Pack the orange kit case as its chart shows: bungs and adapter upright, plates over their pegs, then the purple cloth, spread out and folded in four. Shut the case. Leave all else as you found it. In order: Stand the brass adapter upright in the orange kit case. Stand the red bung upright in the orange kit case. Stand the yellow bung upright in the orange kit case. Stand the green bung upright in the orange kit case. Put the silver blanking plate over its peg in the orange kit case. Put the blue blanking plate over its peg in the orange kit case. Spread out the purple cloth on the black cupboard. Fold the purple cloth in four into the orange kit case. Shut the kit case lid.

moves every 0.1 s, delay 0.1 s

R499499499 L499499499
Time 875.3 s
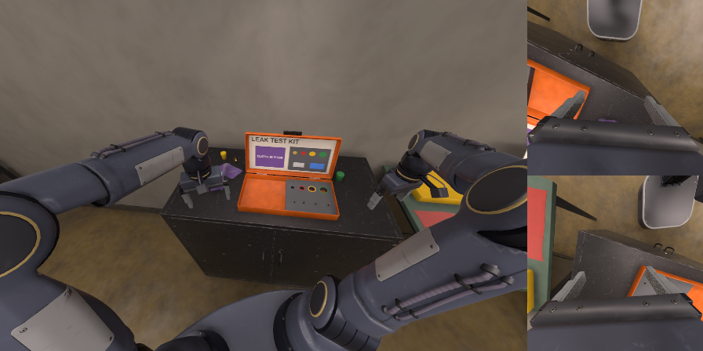C545 R603622339500600500404500471110e570537273 L455619338500600500404500472110e432539267

R498497498 L494498493
R496495497 L485495485
R494492495 L474492475
R492491494 L465489467
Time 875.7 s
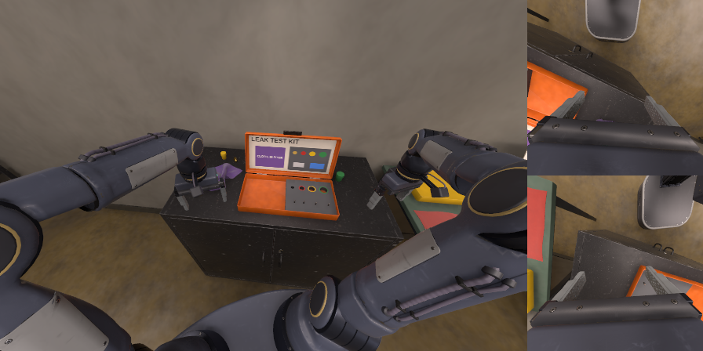C545 R602621339500600500404500471110e570537272 L451618335500600500404500472110e430538264

R490489493 L460489462
R488487492 L459488461
R487485492 L458488460
R486484491 L458487460
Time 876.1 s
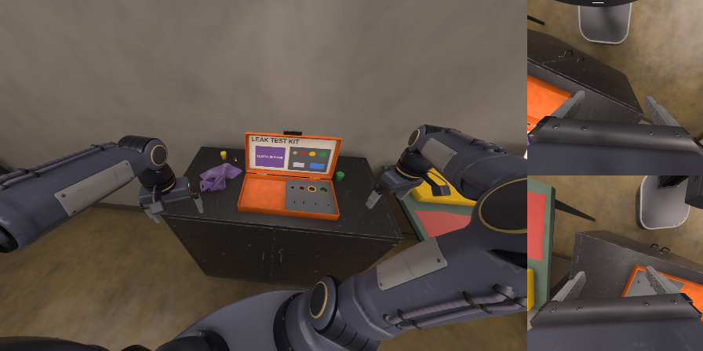C545 R598616337500600500404500471110e568536268 L436614320500600500404500472110e423536247

R485483491 L459488461
R485483490 L458488460
R485484490 L459488460
R486484491 L460488461500500500500
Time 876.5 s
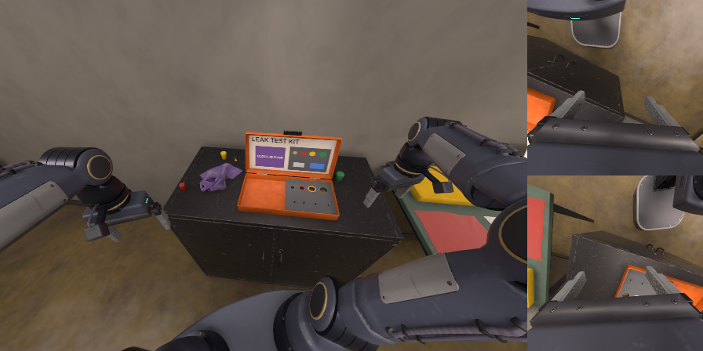C545 R592609333500600500404500471110e567536262 L419609304500600500404500472110e418537229

R486484491 L459488461
R486484492 L459488462
R487485492 L458487461
R489487493 L458487461
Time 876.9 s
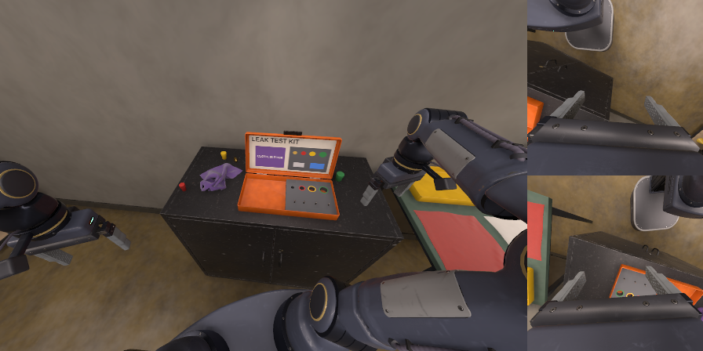C545 R586603330500600500404500471110e565536256 L402604288500600501404500472110e418540213

R491489494 L460488462
R492491495 L460489462
R494492496 L466490468e502505487
R495494497 L474492476
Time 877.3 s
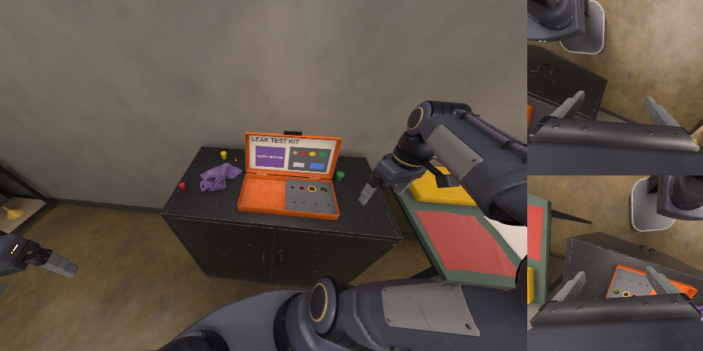C545 R583599328500600500404500471110e565536252 L385599272500600501404501472110e421543203

R497497498 L486496488
L494499495
hold
L501499500
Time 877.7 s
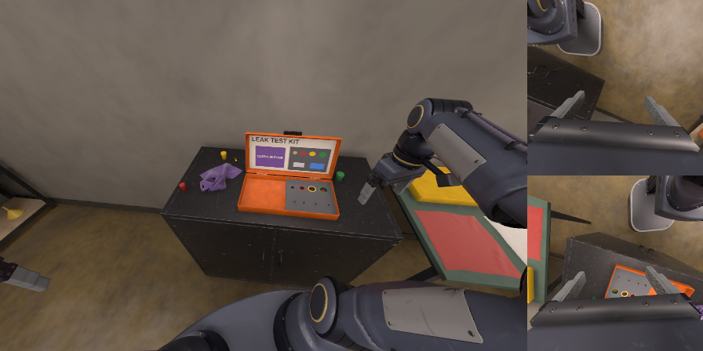C545 R582598327500600500404500471110e564536251 L380598268500600500404500472110e421544201

hold
B502499495
B507498483
B515496467
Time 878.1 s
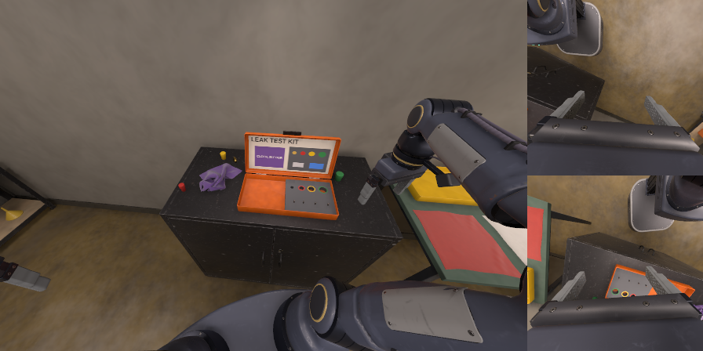C545 R582598327500600500404500471110e564536252 L380598268500600500404500472110e421544201

B522493451
B527490439
B530489430
B531489429
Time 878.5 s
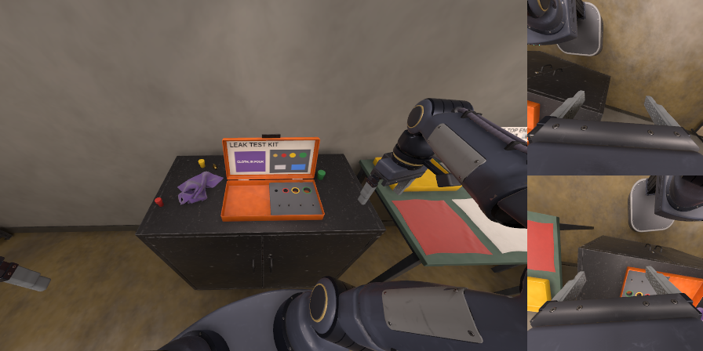C545 R582598327500600500404500471110e564536251 L380598268500600500404500472110e422544198

B531489428
B527491437
B523492447
B516495463
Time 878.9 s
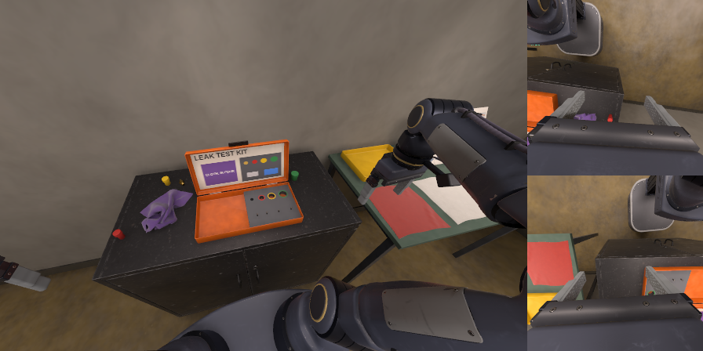C545 R582598327500600500404500471110e564536251 L380598268500600500404500472110e422544198

B509497479
hold
hold
hold
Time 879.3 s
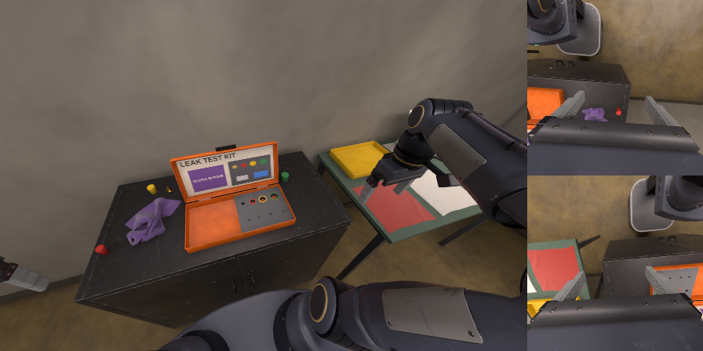C545 R582598327500600500404500471110e564536251 L380598268500600500404500472110e421544201

hold
hold
hold
L500500501500500500495
L500504511
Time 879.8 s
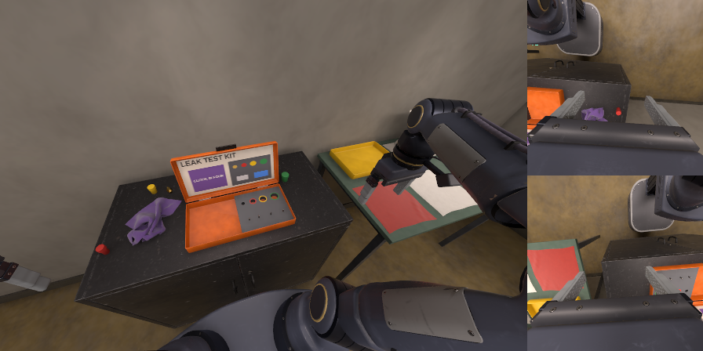C545 R582598327500600500404500471110e564536251 L380598268500600500404500472110e421544201

L500509524500500500486
L500514539
L499517548500500500488
L499519552
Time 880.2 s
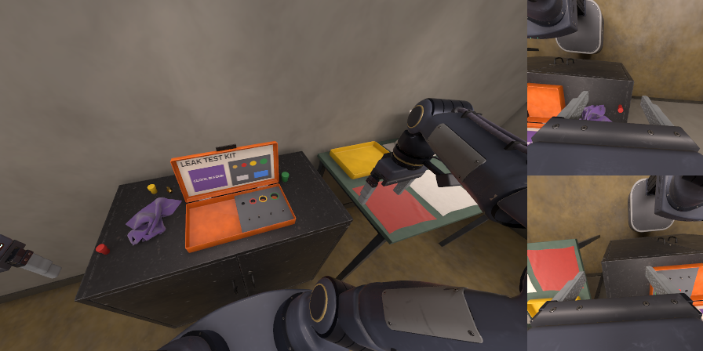C545 R582598327500600500404500471110e564536251 L380601277500600500404500472096e420541210

L499520554501500500492
L499519553
L499520554501500501491
L499520555
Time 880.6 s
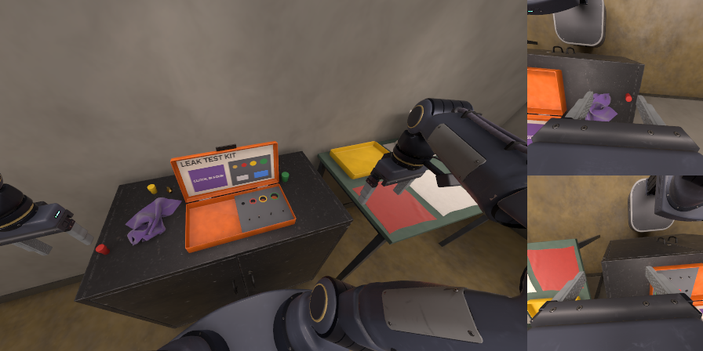C545 R582598327500600500404500471110e564536251 L380609298501600500404500472079e418537232

L499519553501500500491
L499519554
L499519553501500500491
L501520554
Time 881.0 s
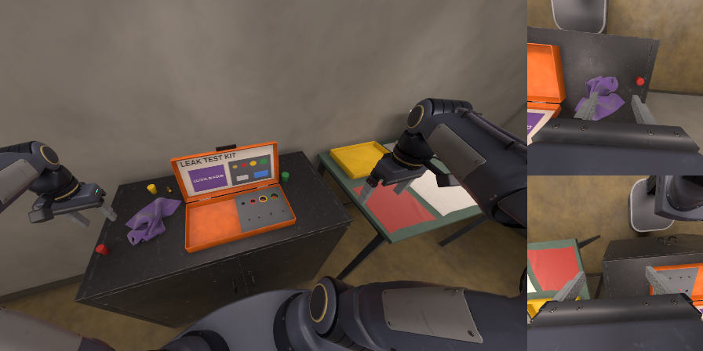C545 R582598327500600500404500471110e564536251 L379617321500600500404500472061e417539255

L502519552501499501494
L505519553502497501500
L508519553503494502500
L511519553506488504500
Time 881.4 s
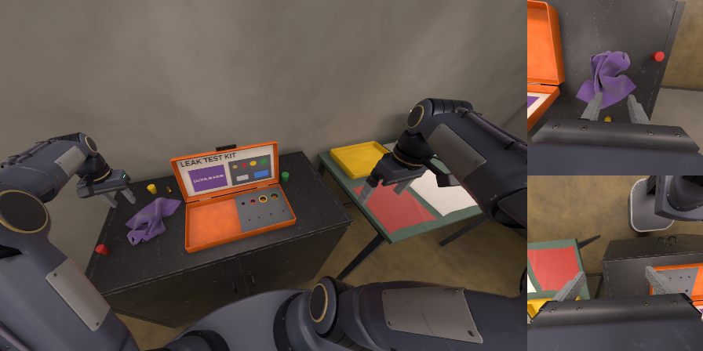C545 R582598327500600500404500471110e564536251 L380626343500600500405500470046e416548276

L513518552509482505500
L516518553511479505500
L517517550510479506500
L516519546509480505500
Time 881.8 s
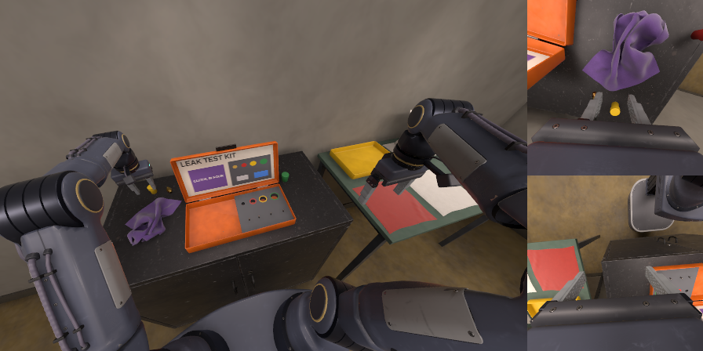C545 R582598327500600500404500471110e564536250 L385634365493599509414499450046e420557290

L513521540508483505500
L506521527506489503500
L501518513
L497511503
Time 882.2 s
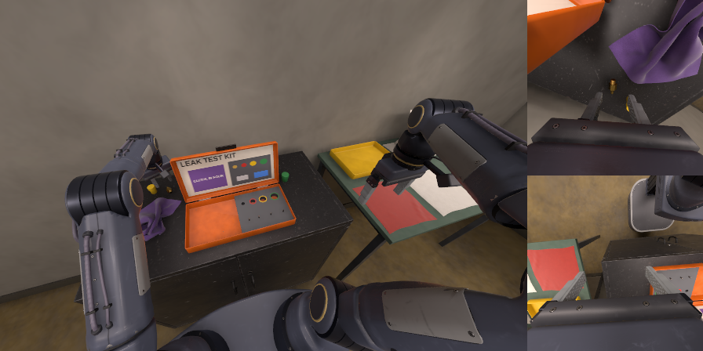C545 R582598327500600500404500471110e564536250 L390643382484597516428499431046e427567301

L499503500
hold
hold
L500499499
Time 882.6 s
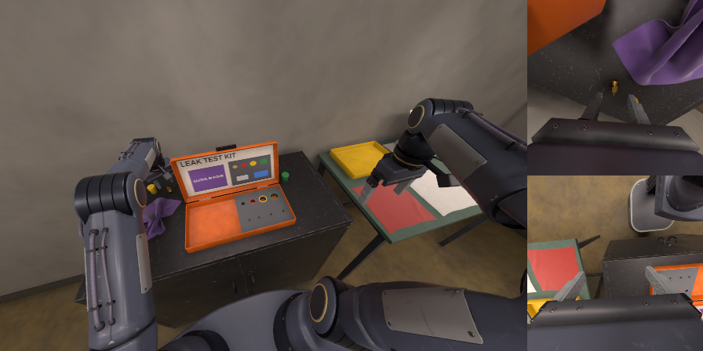C545 R582598327500600500404500471110e564536250 L390646383483597517428500430046e427568302

hold
hold
L500498498
hold
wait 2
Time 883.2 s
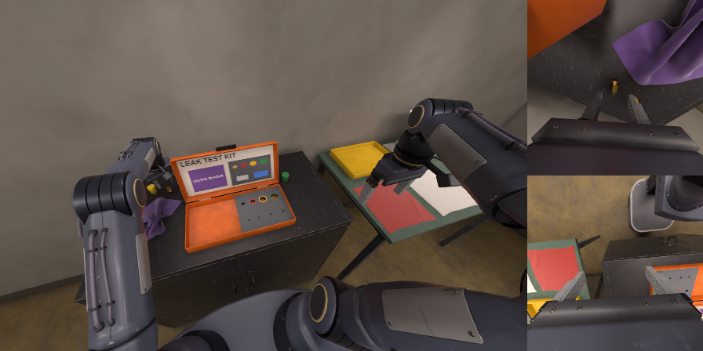C545 R582598327500600500404500471110e564536250 L390646383483597517428500430046e427568302

L498512501500501500500
L496524504500502500500e499515510
L495532505500502500500
L495529505500502500500
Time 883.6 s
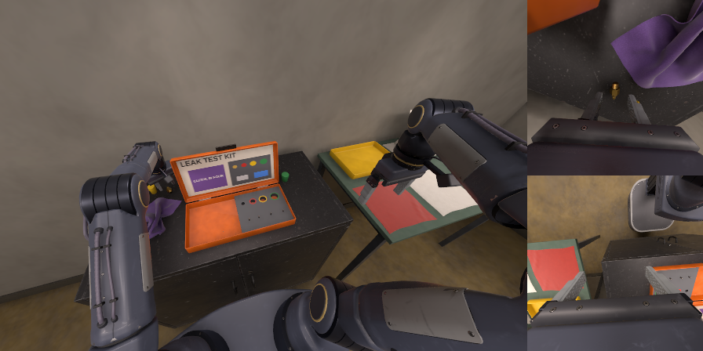C545 R582598327500600500404500471110e564536250 L389652384484597517427500432046e426571304

L496524503
L497517502
L498508501
hold
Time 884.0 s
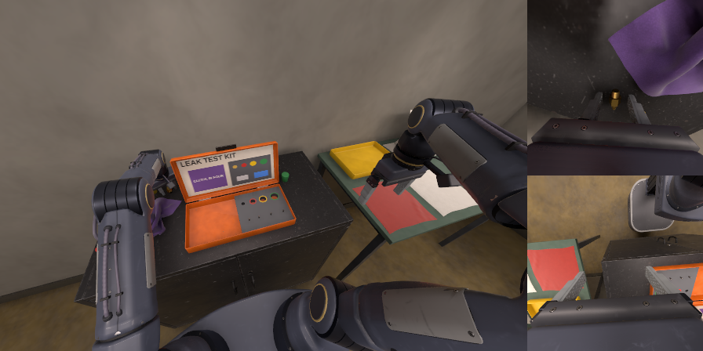C545 R582598327500600500404500471110e564536250 L387662386484597517426500433046e425577307

hold
hold
L500501499500500500470
hold
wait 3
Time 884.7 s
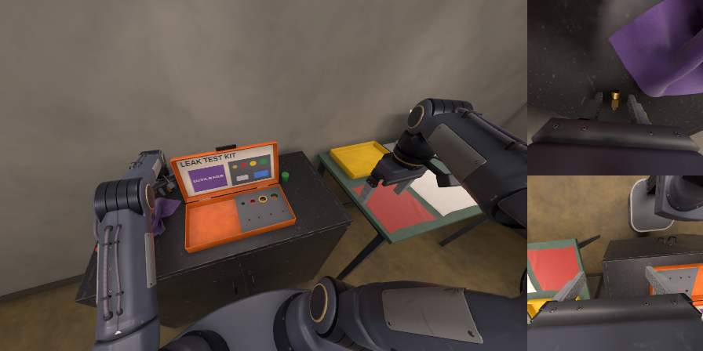C545 R582598327500600500404500471110e564536251 L387662386484597517426500433039e425578308

hold
hold
hold
L500494499
L500483499
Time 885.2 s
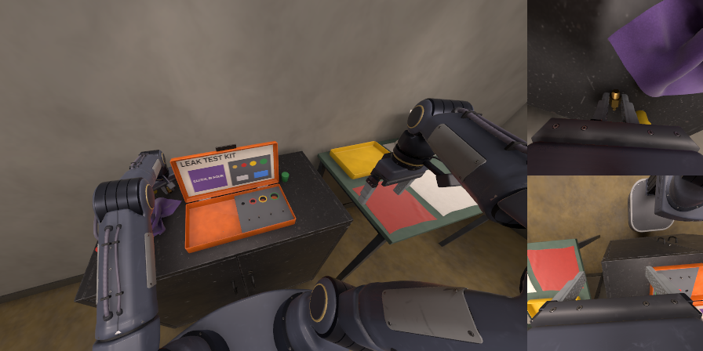C545 R582598327500600500404500471110e564536251 L387662386484597517426500433021e425578308

L500471496
L500468489500501500500
L498473476500503500500
L496481462500506500500
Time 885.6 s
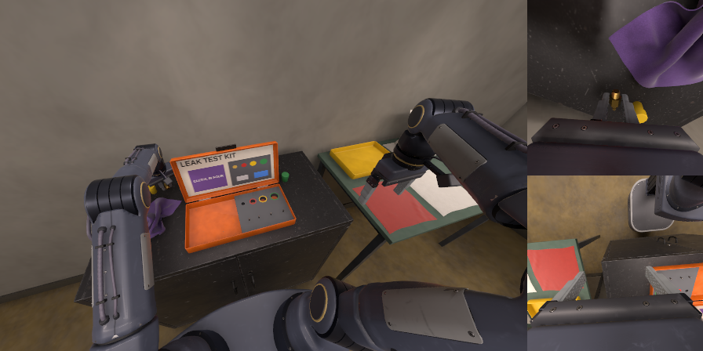C545 R582598327500600500404500471110e564536250 L387653384484597518426500433021e425573305

L496487451500508500500
L496491445500509500500
L498494444500509500500
L501497444499509500500
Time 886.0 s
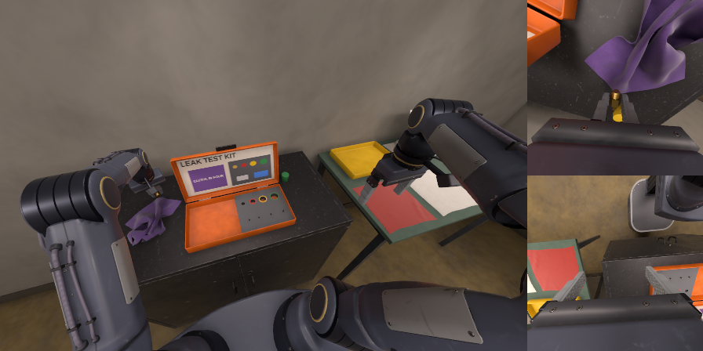C545 R582598327500600500404500471110e564536250 L386647367486597520419500441021e424556290

L505499446499509500500
L508501447499508500500
L512505448500508500500
L516508448500509499500
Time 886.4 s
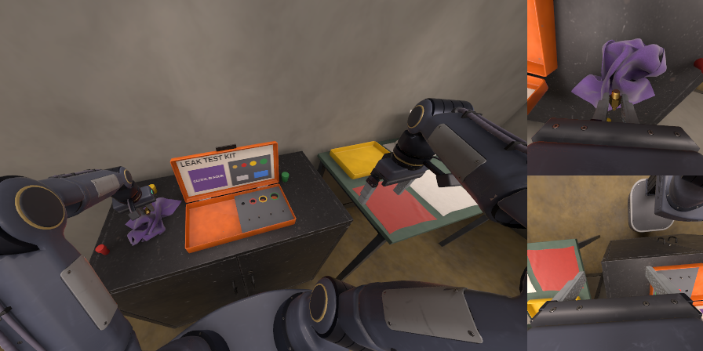C545 R582598327500600500404500471110e564536251 L387647345488597521412500452021e421545273

L519510448500509499500
L521512449499509500500
L522513453499508500500
L519514460500508500500
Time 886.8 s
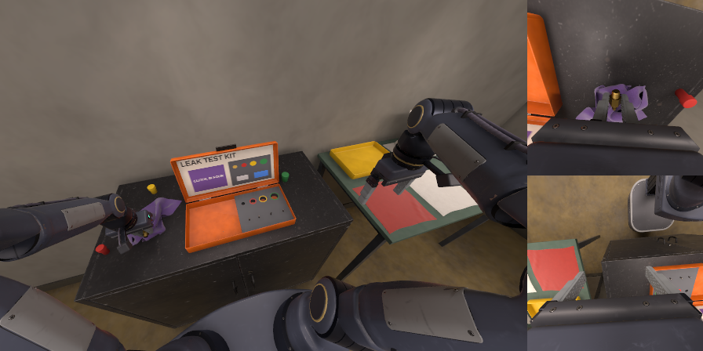C545 R582598327500600500404500471110e564536251 L395651324491597523407500463021e420539258

L513514471500506500500
L508515482
L504515491
L501516496
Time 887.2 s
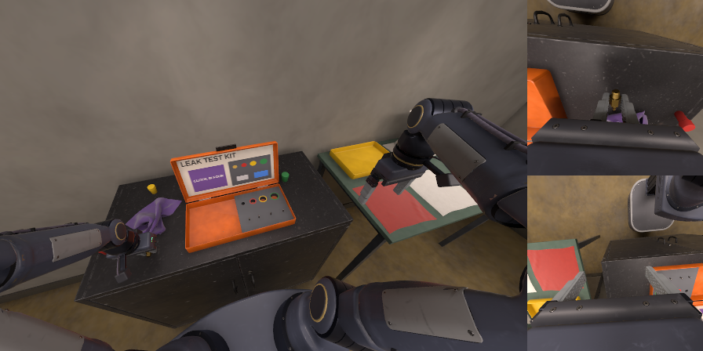C545 R582598327500600500404500471110e564536251 L401657312493597523404500471021e419538253

L500513498
L500506499
hold
hold
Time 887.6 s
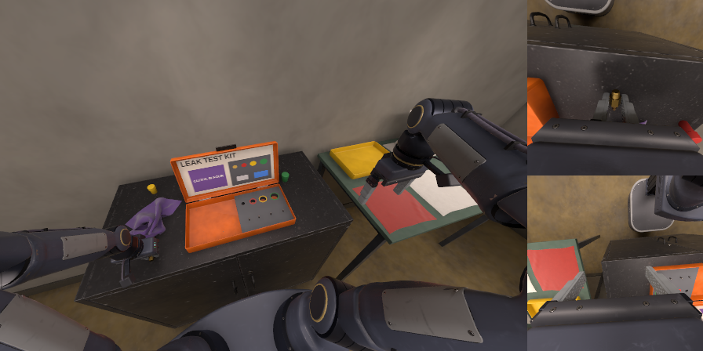C545 R582598327500600500404500471110e564536251 L401662311493597523404500471021e419539257

L500499499
hold
hold
hold
L500500500500500500516
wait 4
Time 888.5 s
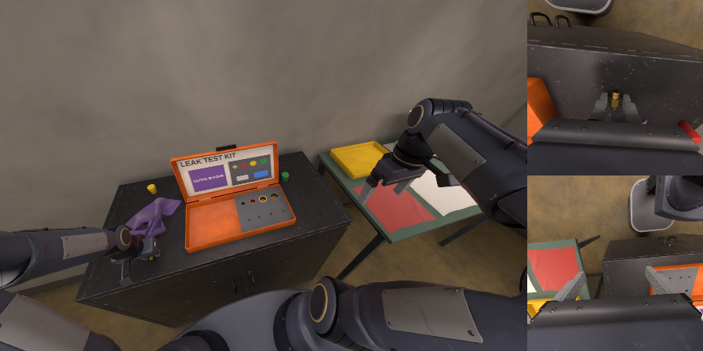C545 R582598327500600500404500471110e564536251 L401662311493597523404500471034e419539257

hold
hold
hold
L501489498
L501480497499500500503
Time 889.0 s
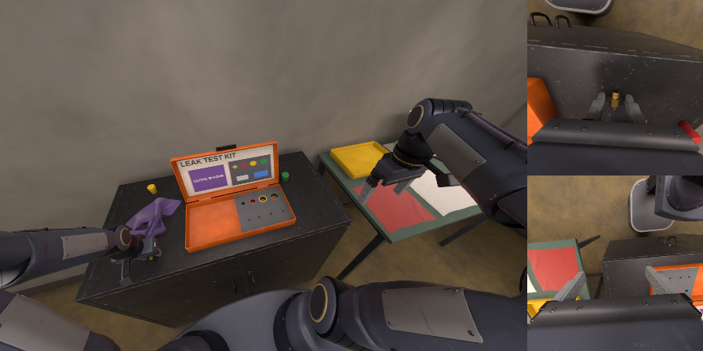C545 R582598327500600500404500471110e564536251 L401662311493597523404500471037e419539257

L500479499494500498500
L498485502488500496506
L497491507481500494500
L498495510475500493503
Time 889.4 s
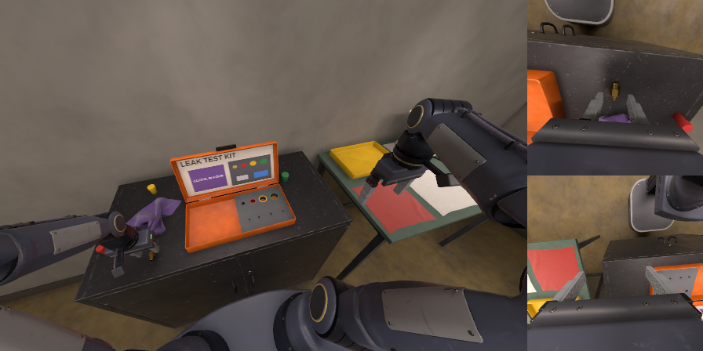C545 R582598327500600500404500471110e564536251 L401654311497599512404500471043e420538253

L498497511472500492500
L498496511471500491500
L497495510472500491500
L497494510472500491500
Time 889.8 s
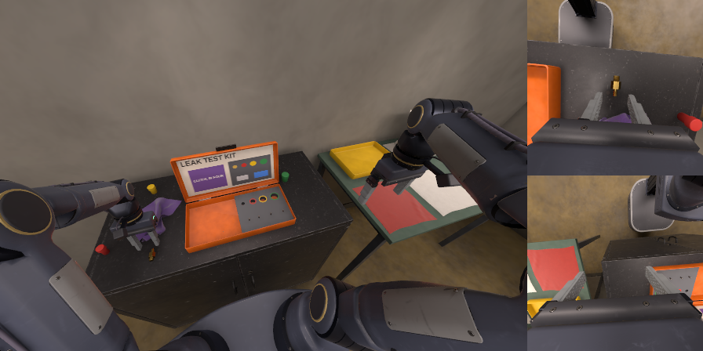C545 R582598327500600500404500471110e564536251 L400652316508596473404500471046e420545273

L497494509472500492500
L497494509474500492500
L498495507479500494500
L498496504486500496500
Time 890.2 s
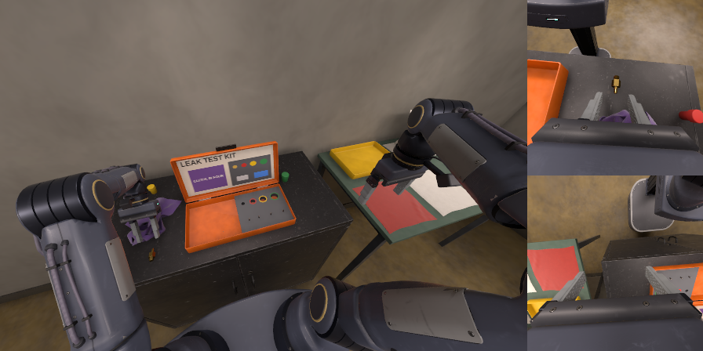C545 R582598327500600500404500471110e564536250 L398650320519577440404500471046e418562294

L499497501492500498500
hold
hold
hold
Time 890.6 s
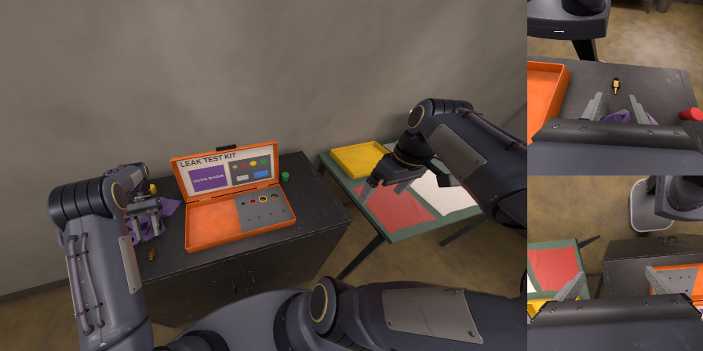C545 R582598327500600500404500471110e564536250 L398649321521570432404500471046e417570300

hold
L501505493
L502511486501500500500
L504516481
L505517480
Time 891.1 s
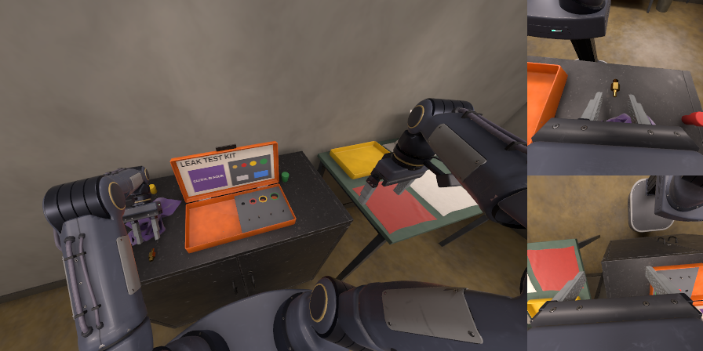C545 R582598327500600500404500471110e564536250 L399652318521571432404500471046e417569299

L505517481
L504514484
L503511488
L502508491
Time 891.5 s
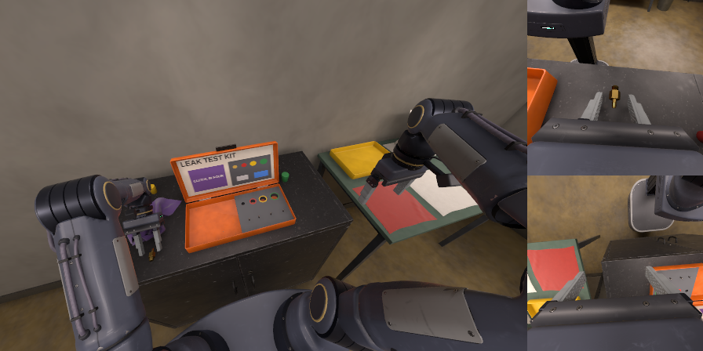C545 R582598327500600500404500471110e564536251 L401659311521571432404500471046e417567297

L502505494
hold
hold
L500500499500500500470
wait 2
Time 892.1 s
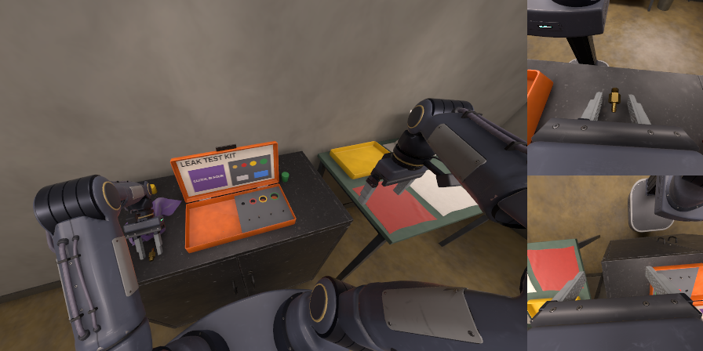C545 R582598327500600500404500471110e564536251 L401660309521571433404500471046e417567297

hold
hold
hold
L501498499
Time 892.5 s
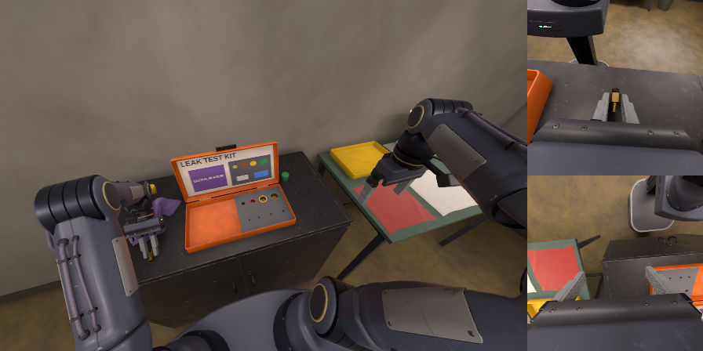C545 R582598327500600500404500471110e564536251 L401660309521571433404500471021e416567297

L501488499
L501476499
L504470502503501499500
L510471507506504498500
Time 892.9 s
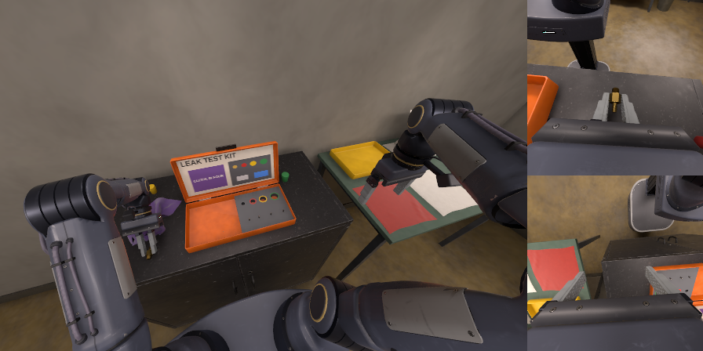C545 R582598327500600500404500471110e564536250 L401654309520571433404500471021e417564295

L521477515513508495500
L531485522519513493500e512477481
L537489526523515491500e512477479
L539490528524515491500
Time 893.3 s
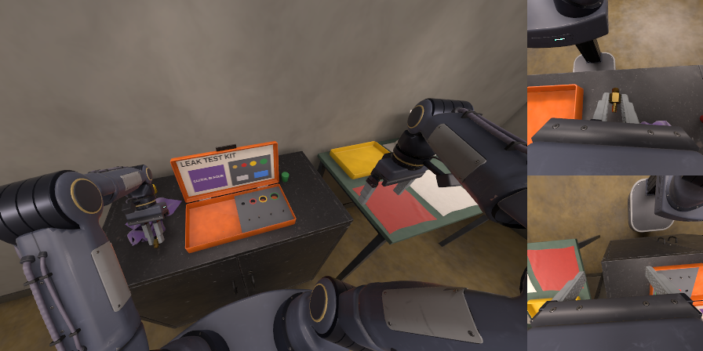C545 R582598327500600500404500471110e564536251 L411646317518582446402512486021e421555288

L539491528524515491500
L540491529524516490500
L540492529524516490500
L539493528524515491500
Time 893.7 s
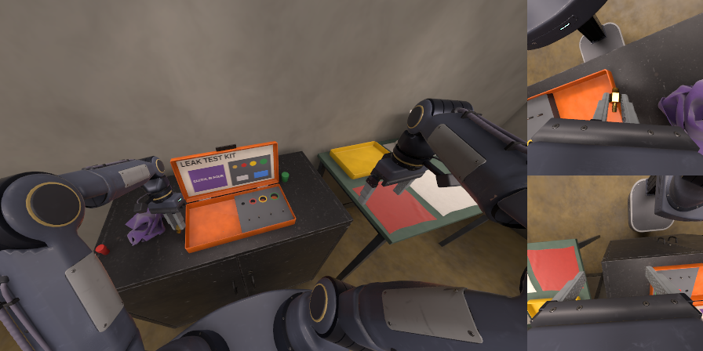C545 R582598327500600500404500471110e564536251 L427643329521594472404525515021e423548279

L540495528524515491500
L541496528524515491500
L541498529524515490500
L540500528524515490500
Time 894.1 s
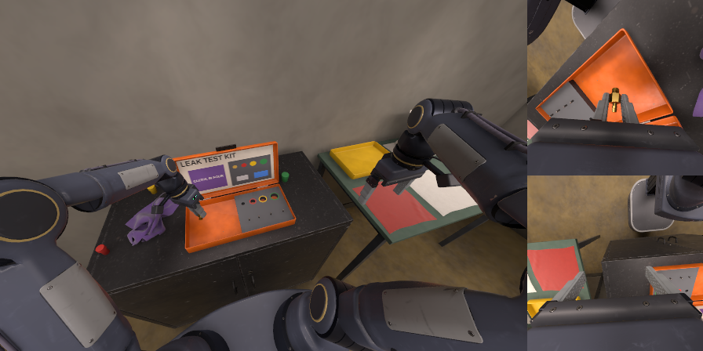C545 R582598327500600500404500471110e564536251 L444641341529596499414527544021e423545275

L541501528525515490500
L541502527524515491500
L542502527524515491500
L541503527524515491500
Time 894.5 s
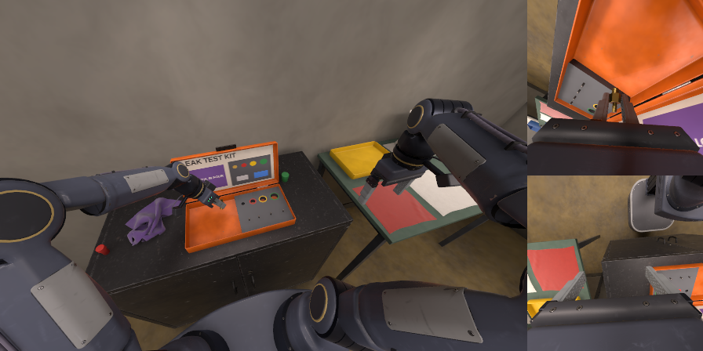C545 R582598327500600500404500471110e564536251 L462642353544587522430518570021e420547276

L536505523522514491500
L529506518518512492500
L519509512512507495500
L510512506506503498500
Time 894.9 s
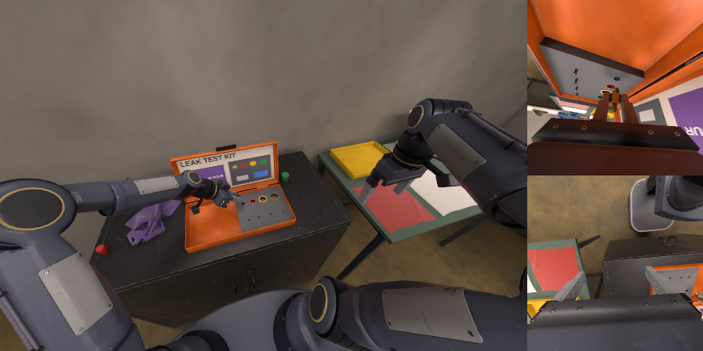C545 R582598327500600500404500471110e564536251 L475644362558574535445504583021e412555283

L505515501502501499500
L501515500
L500510500
hold
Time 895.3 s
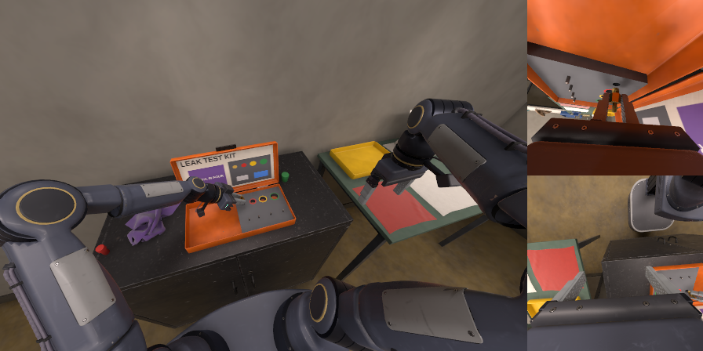C545 R582598327500600500404500471110e564536251 L478650364560571537447501585021e409561288

hold
hold
L499500498
L500501498
L500502498501500500500
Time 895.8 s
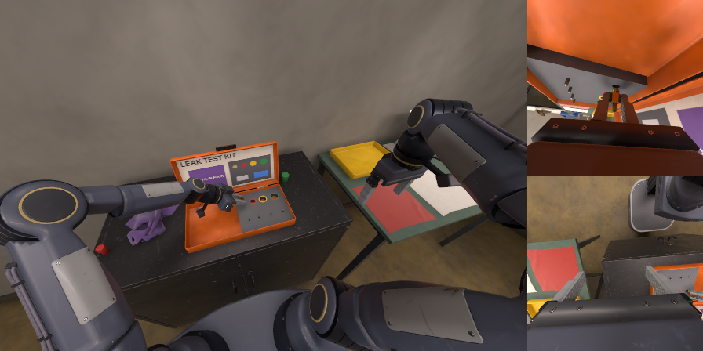C545 R582598327500600500404500471110e564536251 L478650364560571537447501585021e409562289

L500503499
L500504499
L500504499
L500504499
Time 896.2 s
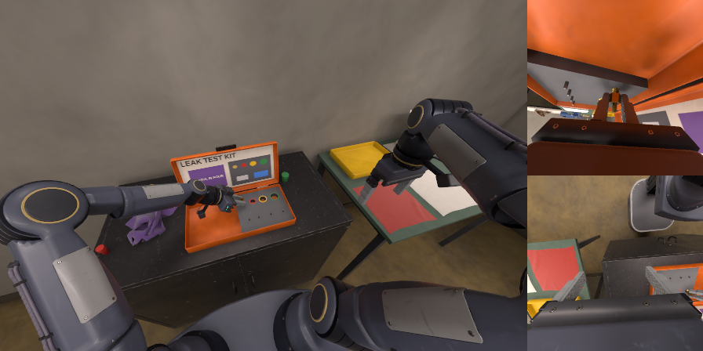C545 R582598327500600500404500471110e564536251 L478652364560570538447500585021e409563289

L499506498
L499505498
L499505498
L499503498
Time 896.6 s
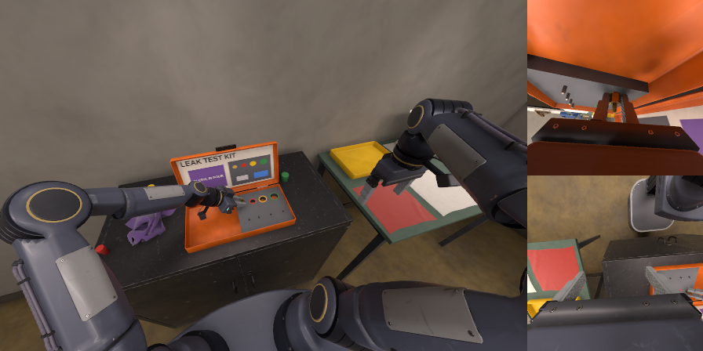C545 R582598327500600500404500471110e564536250 L478654364560570538447500585021e408564290

hold
hold
L500499499500500500500
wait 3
L499499499500500500510
L499499499500500500507
hold
hold
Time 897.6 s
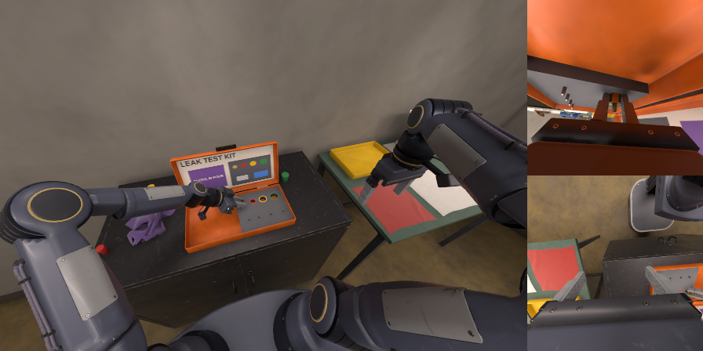C545 R582598327500600500404500471110e564536251 L478654364560570538447500585021e408565291

hold
hold
hold
hold
L496491496500500501500
